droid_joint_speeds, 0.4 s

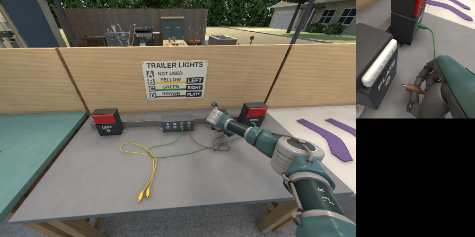R joints 75 36 -89 62 -140 81 -46, 717 -334 35, 39 0 -92, -3 -100 -1, 2, tips 18 34 106, 18 57 108, 7 45 63, -10 42 56, -22 42 51. Torso joints 676. Base. Camera 142 -10 592, 79 -6 -61, -8 -100 0

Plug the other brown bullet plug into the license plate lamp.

[0.01, -0.08, 0.00, -0.14, 0.01, -0.04, -0.05, 1.00, 0.000, 0.000, 0.000, 0.000, 0.000, 0.000, 0.000, 0.000, 0.000, 0.000, 0.000, 0.000, 0.000, 0.000, 0.000, 0.000, 0.000, 0.000, 0.000]
